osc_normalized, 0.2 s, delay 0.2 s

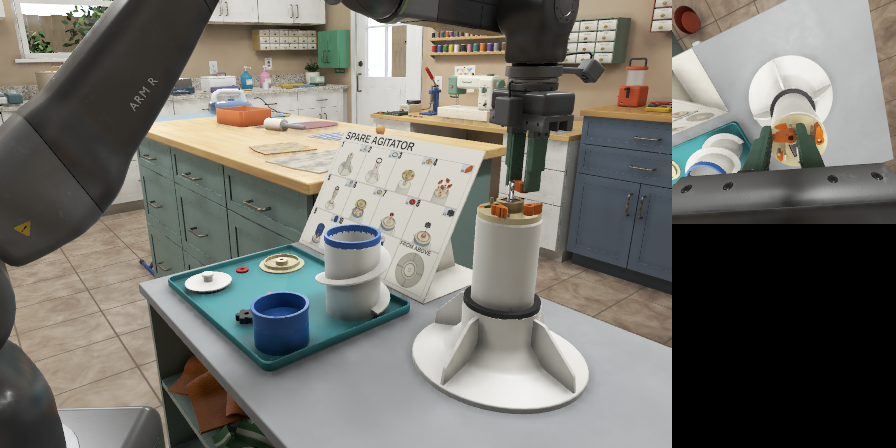R 397 -581 268, 0 0 -100, -95 -32 0, 27. Base. Camera -296 -319 437, 95 0 -31, -1 -100 -2

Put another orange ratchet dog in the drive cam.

[0.000, 0.000, -0.027, 0.000, 0.000, 0.000, 0.58, 0.000, 0.000, 0.000]
